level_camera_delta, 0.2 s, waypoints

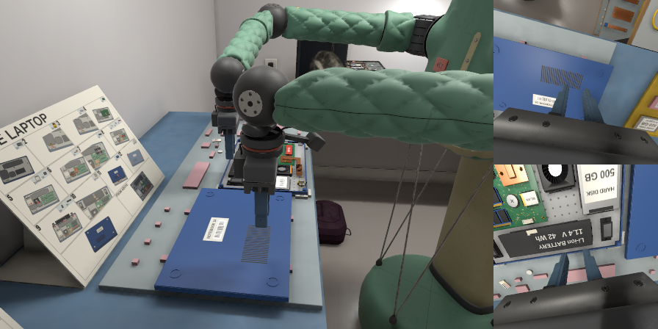R -50 386 871, -1 100 0, -7 0 -100, 28. L 22 343 503, 0 100 0, -13 0 -99, 26. Base. Camera 467, -1 44 90, 100 1 0

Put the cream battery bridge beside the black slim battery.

R490500551500495499500 L501500500 B500500500
